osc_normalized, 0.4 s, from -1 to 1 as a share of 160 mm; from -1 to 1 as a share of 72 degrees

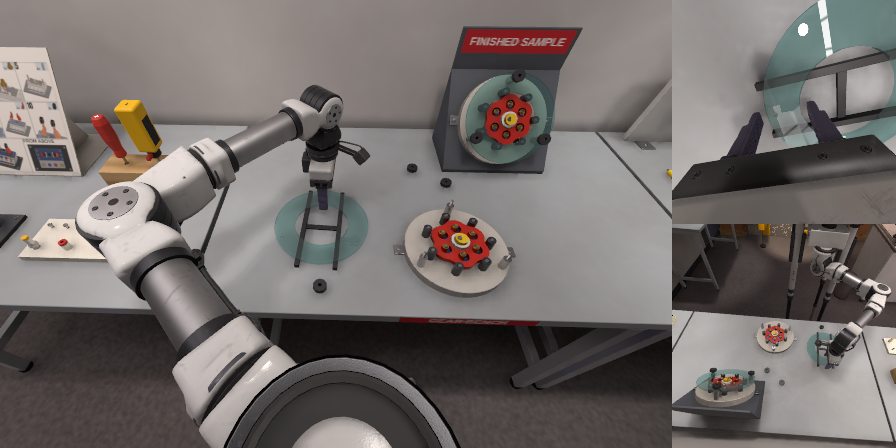R 768 54 29, 0 -1 -100, -100 4 0, 62. Base. Head 3 50. Camera 247 4 548, 64 3 -77, 5 -100 0

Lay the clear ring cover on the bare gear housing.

[-0.001, 0.000, -0.021, 0.000, 0.000, 0.000, 0.60, 0.000, 0.000, 0.000, 0.000, 0.000]
